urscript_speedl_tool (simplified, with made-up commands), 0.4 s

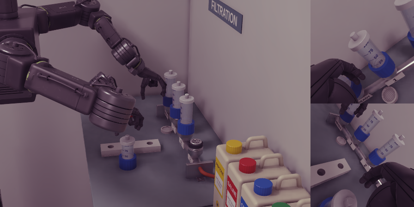R -93 705 1382, 0 100 0, 83 0 56, 64, tips 12 1 105, 20 78 106, 6 77 105, -8 34 55, -18 33 49. L -10 686 1624, 4 100 2, -94 4 -34, 64, tips 13 -1 105, 20 -78 105, 5 -77 106, -8 -34 55, -18 -33 50. Base. Camera 846, 0 41 91, 100 0 0

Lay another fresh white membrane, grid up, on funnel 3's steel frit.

right: speedl(in_tool([0.000, 0.000, 0.000, 0.00, 0.00, 0.00]), a=5)
right: rq_move(52)
right: set_thumb([0.000, 0.000, 0.000])
right: set_index([0.000, 0.000, 0.000])
right: set_middle([0.000, 0.000, 0.000])
right: set_ring([0.000, 0.000, 0.000])
right: set_little([0.000, 0.000, 0.000])
left: speedl(in_tool([-0.006, -0.005, 0.196, -0.06, 0.01, 0.27]), a=5)
left: rq_move(55)
left: set_thumb([0.000, 0.000, 0.000])
left: set_index([0.000, 0.000, 0.000])
left: set_middle([0.000, 0.000, 0.000])
left: set_ring([0.000, 0.000, 0.000])
left: set_little([0.000, 0.000, 0.000])
set_base([0.000, 0.000, 0.000])
